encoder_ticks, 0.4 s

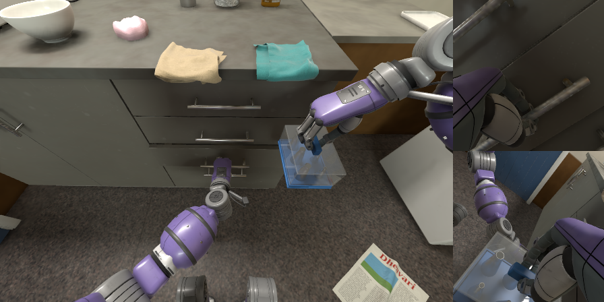R joints 77 55 -22 116 101 -94 -42, 440 -199 810, 0 0 -100, 0 100 0, 8, tips 15 37 123, 22 60 124, 6 60 124, -10 43 56. L joints 43 5 -42 81 -58 -40 77, 554 2 500, 50 -1 -86, -86 2 -50, 0, tips 16 -47 121, 21 -56 124, 2 -52 124, -13 -58 121. Torso joints 231. Base. Head 0 54. Camera 211 0 1101, 58 0 -81, 0 -100 0
2921,2678,1796,3364,3194,982,1565,8,15,37,123,22,60,124,6,60,124,-10,43,56,2538,2107,1568,2966,1388,1591,2920,0,16,-47,121,21,-56,124,2,-52,124,-13,-58,121,231,0,0,2048,2048,2668

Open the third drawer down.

2919,2680,1797,3367,3196,983,1567,0,18,68,107,20,42,116,5,45,116,-10,43,56,2476,2135,1547,3065,1397,1543,2895,0,23,-86,93,19,-29,110,5,-40,117,-11,-53,119,232,0,0,2048,2047,2667
